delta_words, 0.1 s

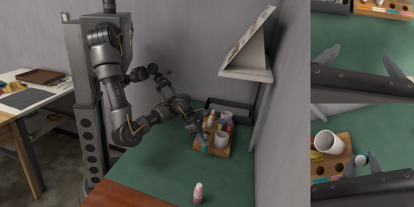R 233 570 744, 53 82 -22, -38 -1 -93, 30. L 103 545 1168, 55 75 -36, -54 0 -84, 110. Base. Camera 668, 1 45 89, 100 -1 0

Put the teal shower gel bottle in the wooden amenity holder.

R right 4 up 2 away 34 ccw 1 close 4 L right 0 B500500500
